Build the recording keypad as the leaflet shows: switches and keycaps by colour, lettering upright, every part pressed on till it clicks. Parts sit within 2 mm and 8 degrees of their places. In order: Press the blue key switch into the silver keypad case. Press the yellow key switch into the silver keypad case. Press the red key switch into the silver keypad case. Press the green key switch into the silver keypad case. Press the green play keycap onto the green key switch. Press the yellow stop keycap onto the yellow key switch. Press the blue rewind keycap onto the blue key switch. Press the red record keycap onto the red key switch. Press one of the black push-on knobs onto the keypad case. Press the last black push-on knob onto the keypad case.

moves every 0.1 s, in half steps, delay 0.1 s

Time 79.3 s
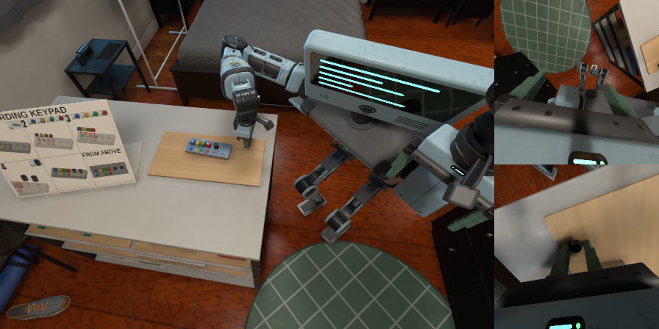C556 R493687394500600500476500403027e481638470 L571601296500600500444500583110e639583287

hold
R500500500500500500473
hold
hold
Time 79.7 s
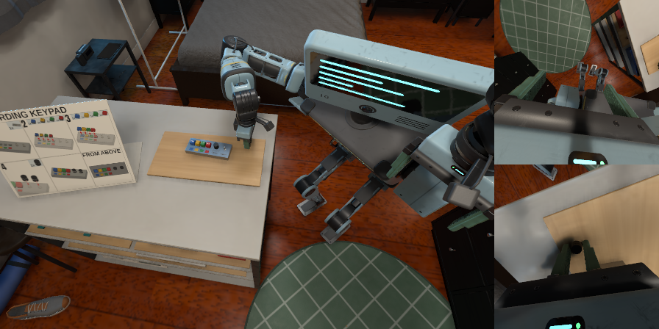C556 R494687394500600500476500403018e481638470 L571601296500600500444500583110e639583287

hold
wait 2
R500478500
R497454499
R489442495
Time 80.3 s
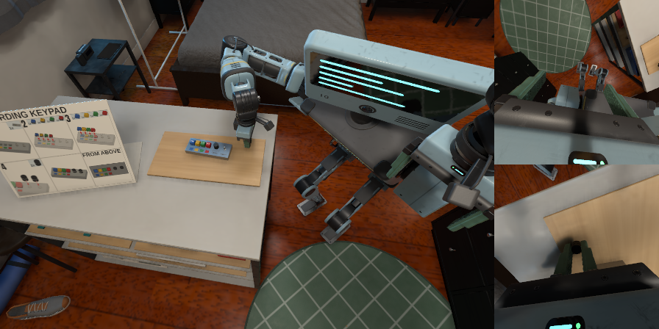C556 R494686394500600500476500403018e481638470 L571601296500600500444500583110e639583287

R475444490
R454466485e497484485
R435488478e493494483
R427500476e490502478
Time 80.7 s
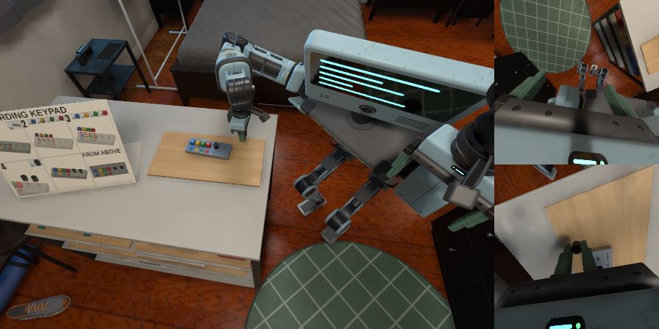C556 R488675392500600500476500403018e481634468 L572601296500600500444500583110e639583287

R427504476e490502478
R445506481
R465508487
R484512494
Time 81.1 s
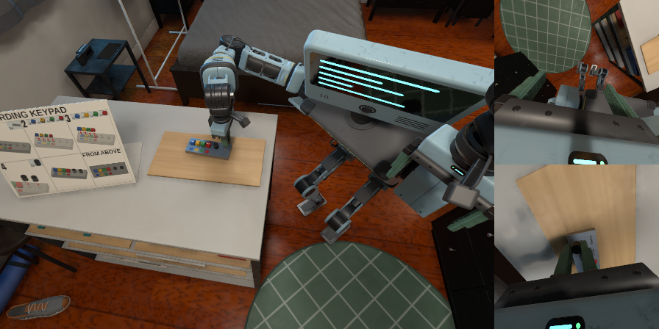C556 R474675387501600500476500403018e479634463 L571601296500600500444500583110e639583287

R494514499
hold
hold
hold
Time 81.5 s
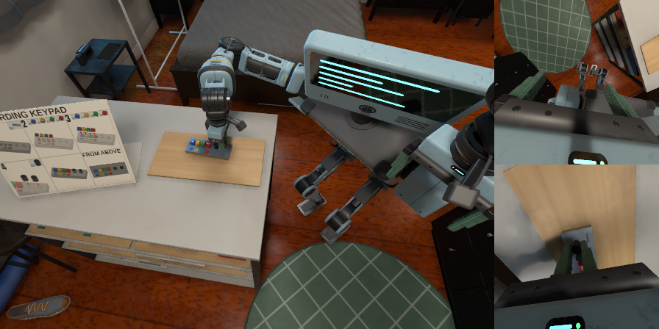C556 R471678386500600500476500403018e479635462 L571601296500600500444500583110e639583287

R502504499500502500500
R500506500
R500508500
R500510500
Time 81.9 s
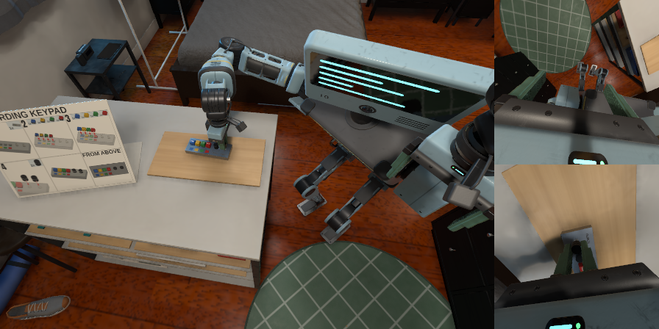C556 R471678386500600500476500403018e479635462 L571601296500600500444500583110e639583287

R500514500
R500516500
R500516500
R500514500
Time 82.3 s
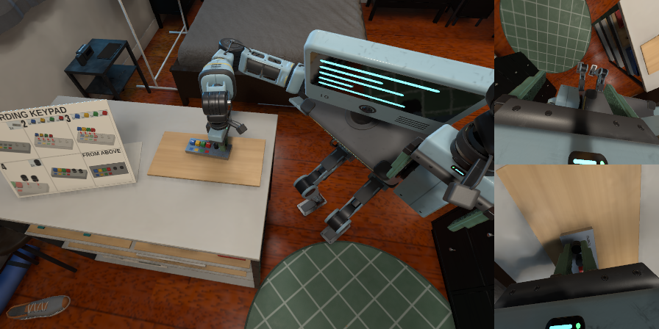C556 R472681386500600500476500403018e479637463 L572601296500600500444500583110e639583287

R500522500
R500530500
hold
hold
